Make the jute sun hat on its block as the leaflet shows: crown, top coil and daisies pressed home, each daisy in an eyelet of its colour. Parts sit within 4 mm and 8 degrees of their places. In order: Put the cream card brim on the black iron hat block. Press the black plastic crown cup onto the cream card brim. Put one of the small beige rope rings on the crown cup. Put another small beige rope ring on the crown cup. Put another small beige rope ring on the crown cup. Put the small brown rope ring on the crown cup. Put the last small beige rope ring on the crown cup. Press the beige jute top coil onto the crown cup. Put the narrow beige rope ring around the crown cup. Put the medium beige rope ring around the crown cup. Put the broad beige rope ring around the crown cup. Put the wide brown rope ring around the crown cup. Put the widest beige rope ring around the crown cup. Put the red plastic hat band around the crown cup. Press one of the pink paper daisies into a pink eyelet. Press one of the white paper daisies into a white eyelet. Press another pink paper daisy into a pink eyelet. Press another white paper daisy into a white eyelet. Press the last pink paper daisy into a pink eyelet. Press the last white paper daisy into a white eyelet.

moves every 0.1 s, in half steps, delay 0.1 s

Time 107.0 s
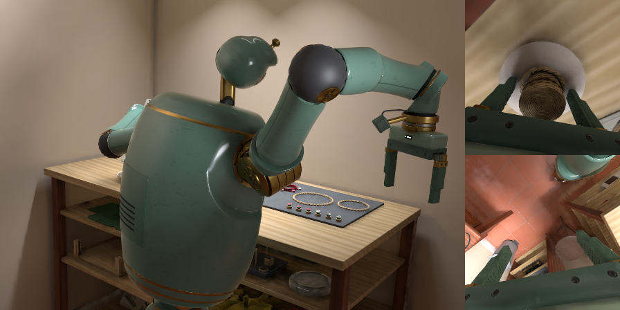C513 R593575508500600500453500588110e533514466 L413632746500600500493500600086e406590674

L500434498e494466509
L519436495e494464509
L553446489e495468505
L583464483498500500518
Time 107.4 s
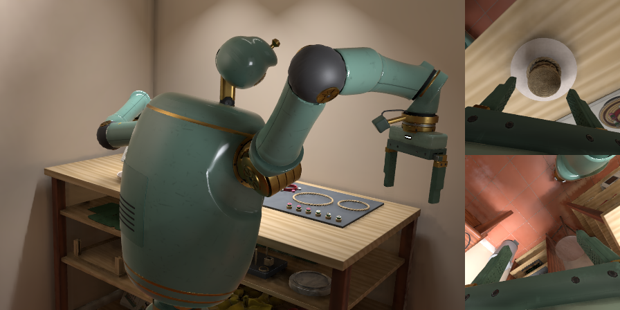C513 R593575508500600500453500588110e533514466 L418619744500600501494499600086e404583676

L595484479
L602496478
L606500479e513490519
L606502477e518492524
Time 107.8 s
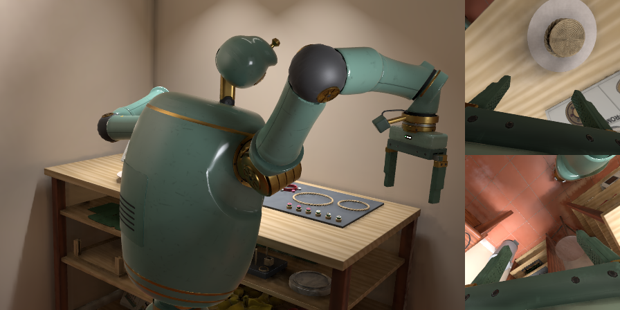C513 R593575508500600500453500588110e533514466 L440616740499600500493500600104e405578678

L604500477e520486526
L604500477e528482534
L604500478e532486536
L606502479
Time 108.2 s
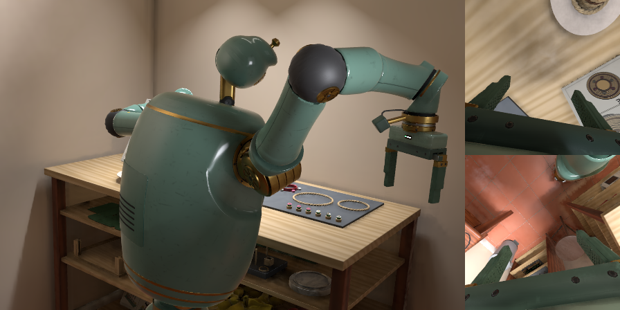C513 R593575508500600500453500588110e533514466 L462616735499600500493500600104e411575686

L606500479
L604500477
L604500477
L604500478
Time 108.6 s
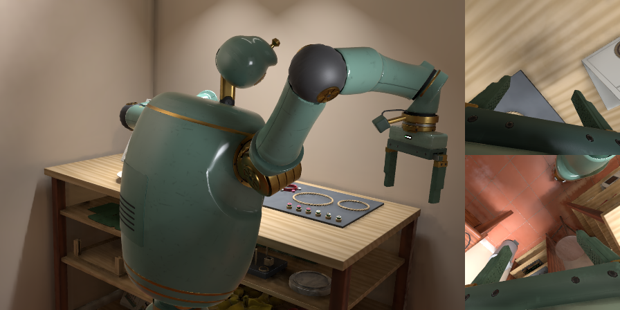C513 R593575508500600500453500588110e533514466 L485616731499600500493500600104e423570695

L604500478
L604500478
L602500478
L602506478
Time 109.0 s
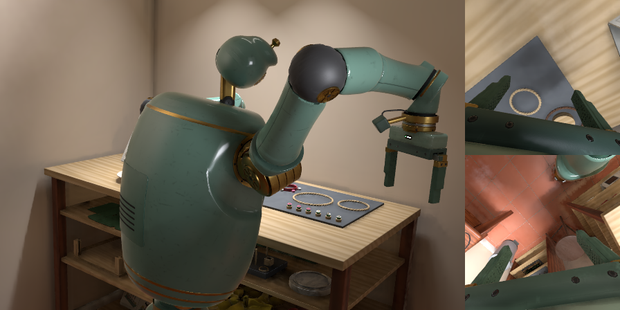C513 R593575508500600500453500588110e533514466 L510617725499600500493500600104e439566703

L601518480
L586534483e574490518
L561552487
L536546494
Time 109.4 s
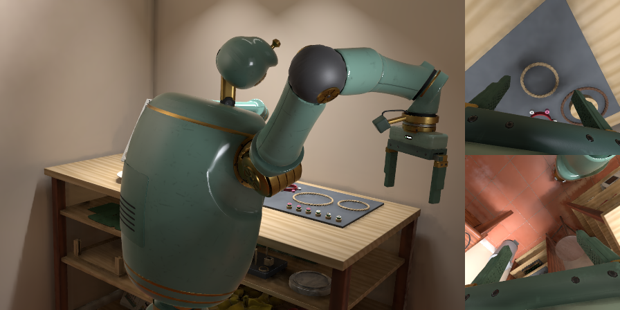C513 R593575508500600500453500588110e533514467 L526624722499600500493500600104e455565707

L513524498
hold
hold
hold
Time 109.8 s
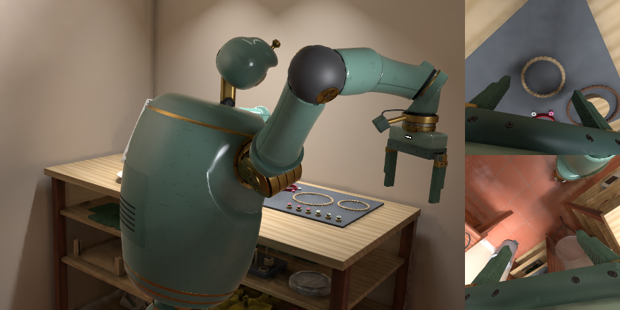C513 R593575508500600500453500588110e533514467 L527627722500600500493500600104e457565708

hold
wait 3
L498524502
L498550502
L500554500
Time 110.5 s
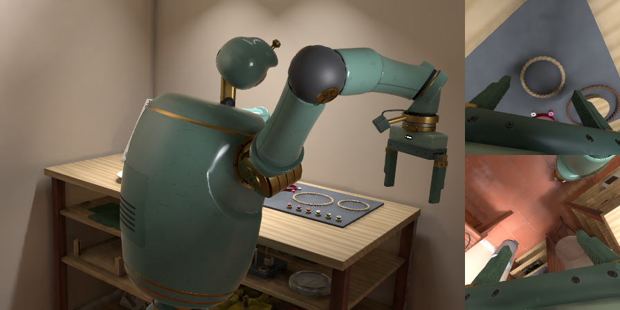C513 R593575508500600500453500588110e533514467 L527632722500600500493500600104e457567708

L500542500
L498522500
hold
hold
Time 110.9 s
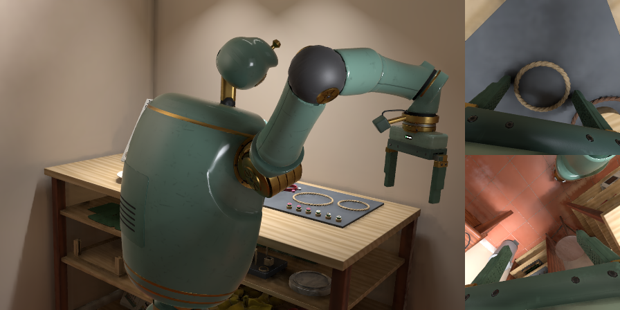C513 R593575508500600500453500588110e533514467 L527638722500600500493500600104e458568708

L500498500500500500460
L500498498500500500460
L500500498500500500460
L500500500500500500490
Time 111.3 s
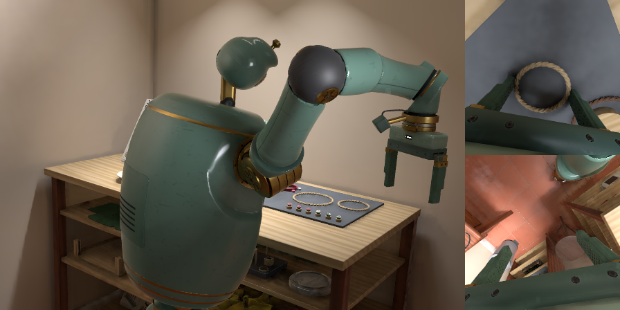C513 R593575508500600500453500588110e533514467 L527638722500600500493500600091e458568708

L498500500500500500490
L498498500500500500490
hold
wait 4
L500478500
